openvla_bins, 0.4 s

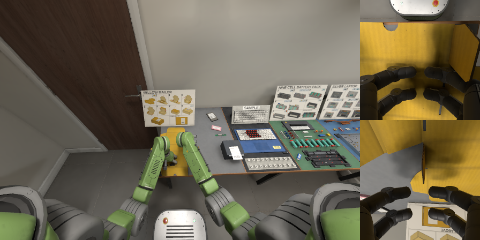R 55 137 865, 12 14 98, -99 3 11, 24, tips 19 -20 130, 18 20 130, -18 20 130, -18 -20 131. L -74 292 817, 9 66 75, -100 7 6, 10, tips 18 13 131, 18 -13 130, -18 -13 130, -18 13 130. Base. Camera 810, 0 -66 -75

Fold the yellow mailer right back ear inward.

128 141 141 128 127 127 48 128 128 128 128 128 128 128 128 128 128 128 128 128 134 133 127 127 127 22 128 128 128 128 128 128 128 128 128 128 128 128 128 128 128
